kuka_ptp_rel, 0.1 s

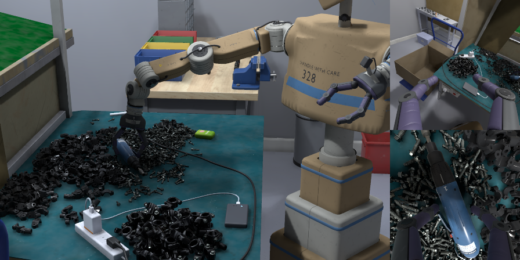R joints 82 30 -122 16 -53 31 128, 530 -528 31, 22 -1 -98, 79 -58 19, 62, tips 0 -40 146, 0 39 147. L joints 83 76 -37 142 -75 -6 -119, 423 293 387, 79 -35 -50, -24 -93 27, 70, tips 0 44 146, 0 -42 146. Torso joints 475. Camera 1567 1194 877, -58 -74 -36, -79 62 -1

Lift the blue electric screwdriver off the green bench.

R: PTP_REL {A1 -0.04, A2 -0.09, A3 -0.58, A4 -0.03, A5 0.41, A6 0.42, A7 0.48}
R: GRIP(59.9)
R: SET_thumb({thumb_x 0.0, thumb_y 2.9, thumb_z -0.2})
R: SET_index({index_x 0.0, index_y -2.7, index_z 0.0})
L: GRIP(69.9)
